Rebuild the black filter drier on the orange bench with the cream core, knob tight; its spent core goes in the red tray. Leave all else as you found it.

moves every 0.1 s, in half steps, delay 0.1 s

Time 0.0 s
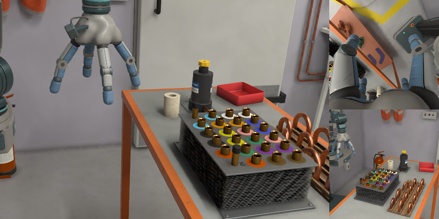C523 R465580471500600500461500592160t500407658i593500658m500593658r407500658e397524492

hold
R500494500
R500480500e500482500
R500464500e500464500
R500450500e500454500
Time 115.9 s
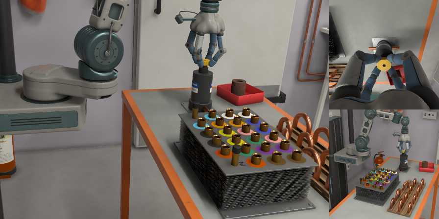C523 R537592578500600500569500572031t500476657i525500657m500525657r475500657e475512544

R500498498500616500500
R500498498500616500500e500500506
R500498498500618500500
R500498498500618500500
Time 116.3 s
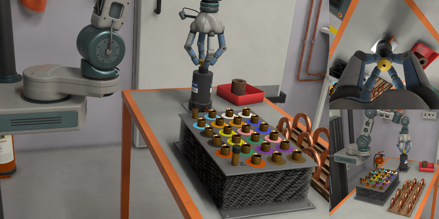C523 R537592578500600500600500496031t500476657i525500657m500525657r475500657e475512546

R500498498500618500500
R500498498500616500500
R500498498500616500500
R500498498500618500500
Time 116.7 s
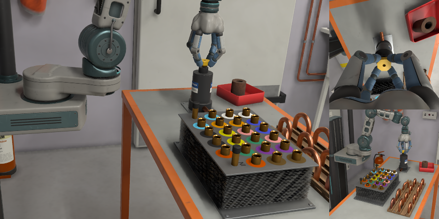C523 R537592578500600500571500430031t500476657i525500657m500525657r475500657e474511548

R500498498500618500500
R500498498500616500500e496498508
R498498498500616500500
R498498498500618500500
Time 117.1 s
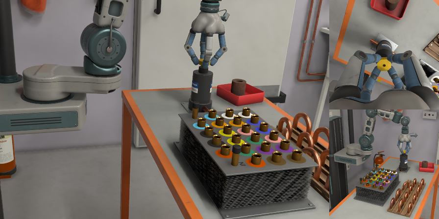C523 R538592578500600500494500400031t500476657i525500657m500525657r475500657e473511551

R498498498500618500500
R498498498500608500500
R498496498500570500500
hold
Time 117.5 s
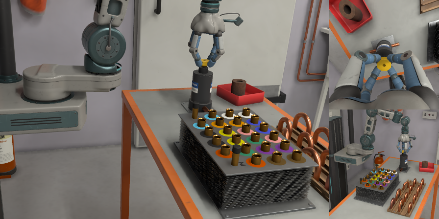C523 R538592578500600500422500437031t500476657i525500657m500525657r475500657e471510554

hold
hold
R498498498t500509496i486500494m500486494r513500494
R498498500500496500500t500500499i499500500m500499500r499500500
R498498500500492500500t500498500i502500500m500502500r498500500
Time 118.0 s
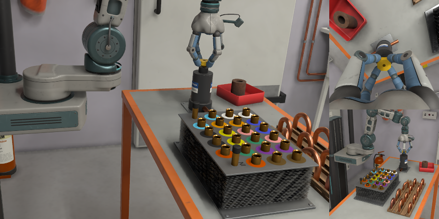C523 R538592578500600500415500447032t500475657i525500657m500526657r474500657e471510554

R498500500500482500500t500496500i504500500m500504500r496500500
R498500500500446500500t500494500i507500500m500507500r494500500
R500500500500406500500t500493500i507500500m500506500r494500500
R500500500500386500500t500496500i505500500m500504500r497500500
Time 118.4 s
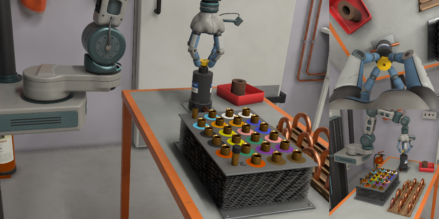C523 R537592578500600500433500426042t500470657i530500658m500531658r469500657e471510554

R500500500500382500500i502500500r499500500e510502478
R500500500500382500500
R500500498500384500500
R500500500500384500500
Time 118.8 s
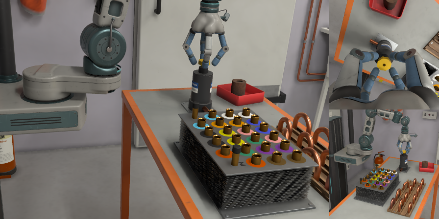C523 R537592578500600500512500401047t500467657i533500658m500533658r467500657e473511550

R500500502500382500500
R500500500500382500500
R500500498500384500500
R500500500500384502500
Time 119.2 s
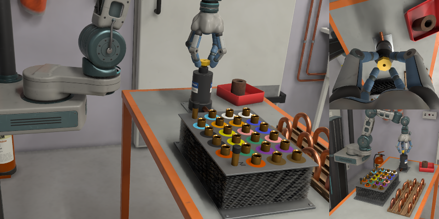C523 R537592578500600500583500443047t500467657i533500658m500533658r467500657e474511547

R500500500500382502500
R500500500500382500500
R500498500500384500500
R500498500500384500500
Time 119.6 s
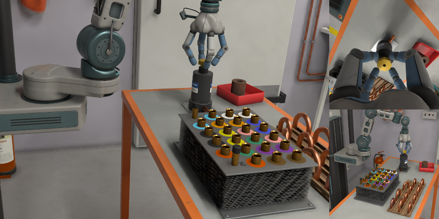C523 R537592578500600500597500525047t500467657i533500658m500533658r467500657e475512545

R502500500500384500500
R500502500500382500500
R500500500500382500500e506506486
R500500500500382500500
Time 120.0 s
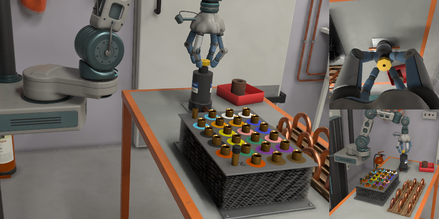C523 R537593578500600500545500589047t500467657i533500658m500533658r467500657e476512544

R500500498500384500500
R500500500500384500500
R500500500500384500500
R500500500500382500500
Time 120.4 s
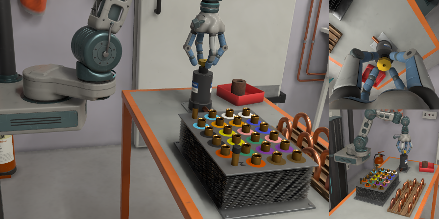C523 R537593578500600500463500593047t500467657i533500658m500533658r467500657e477513542

R500500500500382500500
R498500500500384500500
R500498500500392500500
R500498500500430500500
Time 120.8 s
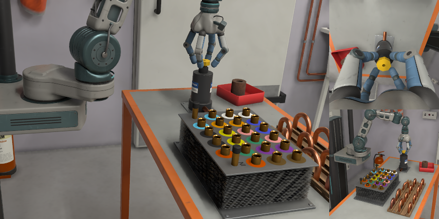C523 R537592578500600500406500533047t500467657i533500658m500533658r467500657e477514541

R500500500500472500500
hold
hold
R500500500500504500500t500505500i495500500m500495500r505500500
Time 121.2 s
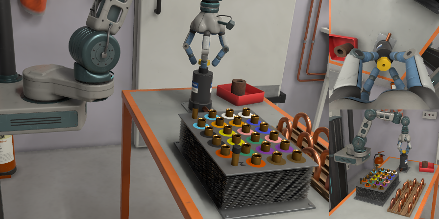C523 R537592578500600500401500512047t500467657i533500658m500533658r467500657e477514541

R500500500500506500500
R500500500500506500500i495500500m500495500
R500500500500514500500t500505500i495500500m500495500r505500500
R500500500500554500500i495500500m500495500r505500500
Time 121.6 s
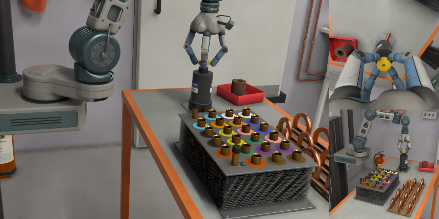C523 R537592578500600500401500516038t500471657i529500658m500528658r471500657e477514541

R500500500500594500500t500505500i495500500m500495500r502500500
R500500500500612500500t500501499i499500499m500499499
R500500500500616500500t500507497i489500495m500489495r511500495e498500500
R500500500500618500500t500514493i479500489m500479489r522500489
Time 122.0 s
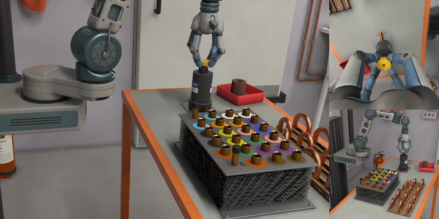C523 R537592578500600500440500580033t500473657i526500657m500526658r473500658e477514541

R500500500500618500500t500518491i473500485m500472485r528500485
R500498500500618500500i474500486m500473486r527500486
R500498500500618500500
R500498498500618500500
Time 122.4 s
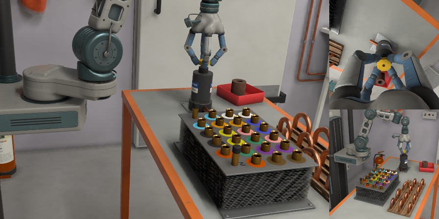C523 R537593578500600500511500599031t500475656i524500657m500525657r475500657e476513542

R500498498500618500500
R500498498500618500500
R500498498500616500500
R500498498500616500500e500498504
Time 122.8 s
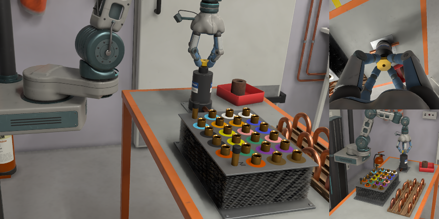C523 R537593578500600500582500557031t500475656i525500657m500525657r475500657e475512544

R500498498500618502500
R500498498500618500500
R498498498500618500500
R498496498500618500500
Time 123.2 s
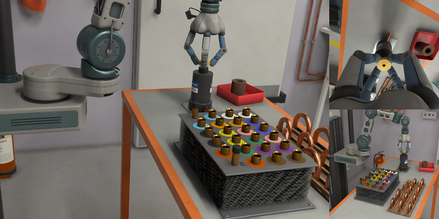C523 R538593578500600500594500466031t500475656i525500657m500525657r475500657e475511546

R498498498500618500500
R498498498500618500500
R498496498500616500500
R498496500500616500500
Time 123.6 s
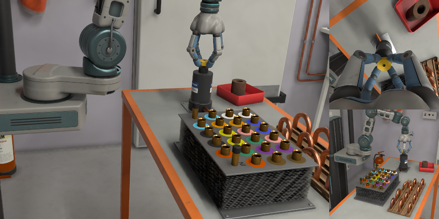C523 R538593578500600500545500411031t500475656i525500657m500525657r475500657e474511548

R498496500500618500500e496500508
R498496500500618500500
R498496500500616500500
R498496500500616500500
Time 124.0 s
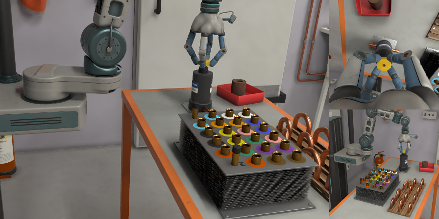C523 R538593578500600500463500407031t500475656i525500657m500525657r475500657e473511551

R498496500500610500500
R498496500500570500500
R498496500500526500500
hold
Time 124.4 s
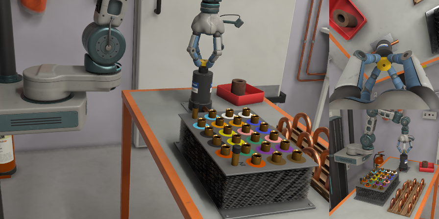C523 R537593578500600500415500447031t500475656i525500657m500525657r475500657e472511554

Rt500514494i478500489m500477489r523500489
Rt500516493i476500487m500475487r525500487
Rt500508497i487500495m500487495r513500495
R500498500500498498500t500500499i499500500m500500499r501500500
R500498500500494498500t500498500i502500500m500502500r498500500
R500500500500492500500t500496500i504500500m500504500r496500500
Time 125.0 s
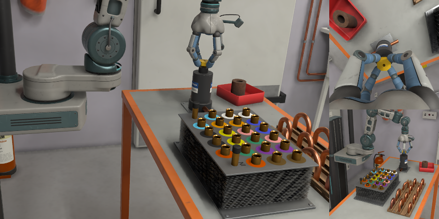C523 R537593578500600500416500446034t500473657i526500657m500526657r473500658e471510554

R500500500500468500500t500495500i506500499m500506500r495500499
R500500500500426500500t500494501i506500500m500506500r495500500
R500500500500394500500t500497500
R500500500500384500500m500502500
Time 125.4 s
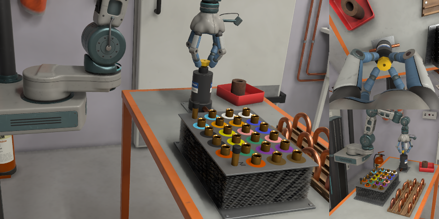C523 R537593578500600500441500419045t500468657i532500657m500532657r468500657e472511553

R500500500500382500500e508502478
R500500500500382500500
R500500498500382500500
R500500500500382500500t500499501
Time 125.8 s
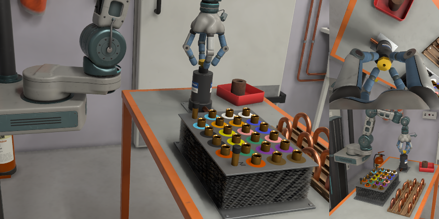C523 R537593578500600500523500403046t500468657i533500657m500533657r468500657e473511549

R500500500500382500500
R500500500500382502500
R500500500500382502500
R500500500500384500500
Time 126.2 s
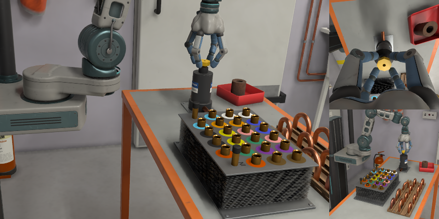C523 R537593578500600500593500463047t500466658i533500657m500533657r468500657e475512547

R500498500500384500500
R500498500500382500500
R500500500500382500500
R500500500500382500500
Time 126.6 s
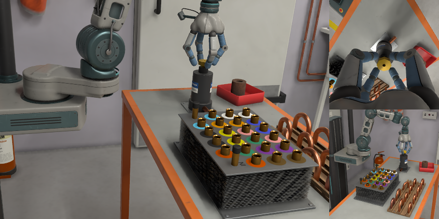C523 R537593578500600500593500536047t500466658i533500657m500533657r467500657e475512545

R500500500500382500500
R500500500500384500500
R500500500500384500500
R500500500500382500500e506506488
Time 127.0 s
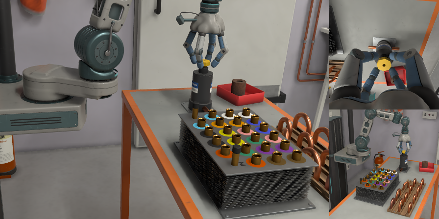C523 R537593578500600500534500594047t500466658i533500657m500533657r467500657e476513543

R500500500500382500500
R500500498500382500500
R500500500500382500500
R500500502500382500500
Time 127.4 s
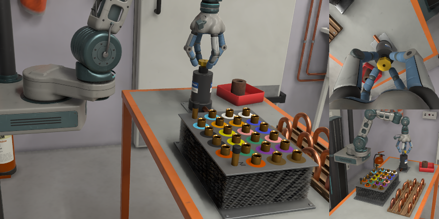C523 R537593578500600500442500581047t500466658i533500657m500533657r467500657e477514541

R500500500500384500500
R500500500500384500500
R500500500500408500500
R500500500500452500500
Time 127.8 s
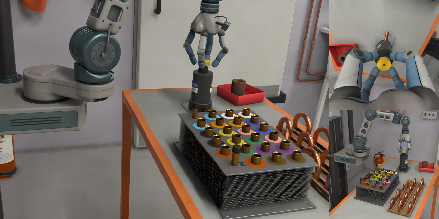C523 R537593578500600500401500516047t500466658i533500657m500533657r467500657e478514541

hold
hold
hold
R500500498500502498500t500506500i496500500m500495500r505500500
R500500500500504500500
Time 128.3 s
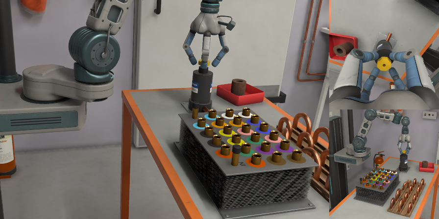C523 R537593578500600500401500510047t500466658i533500657m500533657r467500657e478514541

R500500500500508500500t500506500i495500500
R500500500500516500500t500506500i495500500m500495500r505500500
R500498500500554500500t500506500i496500500m500495500r505500500
R498498500500594500500t500501499i495500500m500495500
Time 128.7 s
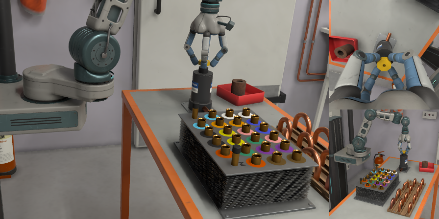C523 R538593578500600500401500516036t500473658i528500657m500528657r472500657e477514541

R500500500500614500500t500503498i499500499m500498499r502500499
R500500500500616500500t500510496i489500495m500489495r511500495
R500500500500618500500t500517493i479500490m500479490r521500490e500500500
R500500500500618500500t500520490i473500486m500473485r527500485
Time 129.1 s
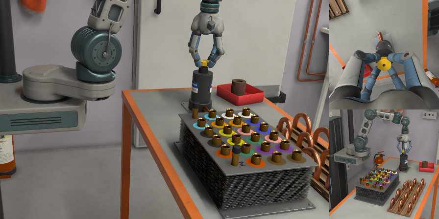C523 R538593578500600500439500579033t500474658i527500657m500526658r474500658e477513542

R498498500500618500500r526500486
R500498500500618500500t500519491i475500487
R500498500500618500500
R500498500500618500500
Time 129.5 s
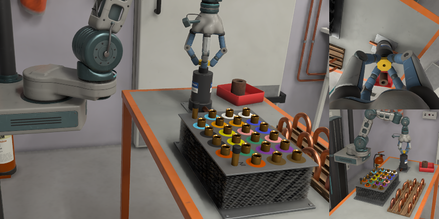C523 R537593578500600500530500595031t500476657i525500657m500525657r475500657e476513543

R500498500500618500500
R500498500500618500500
R500498500500618500500
R500498500500618500500
